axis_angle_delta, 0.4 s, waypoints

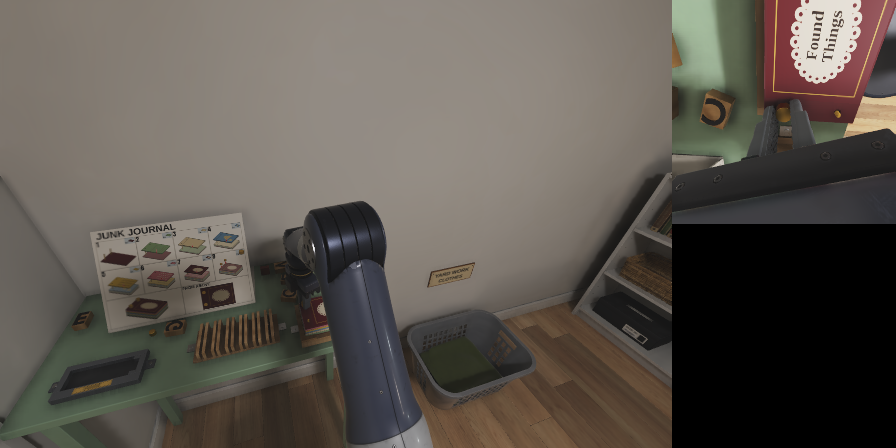R 574 -13 77, 1 0 -100, -97 -25 -1, 17. Base. Camera 24 119 696, 78 -33 -53, -39 -92 0

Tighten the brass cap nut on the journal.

position: 0.0 0.0 0.0; rotation: 0.01 0.00 -1.00 55.4; gripper: 0.0
base: 0.0 0.0 0.0
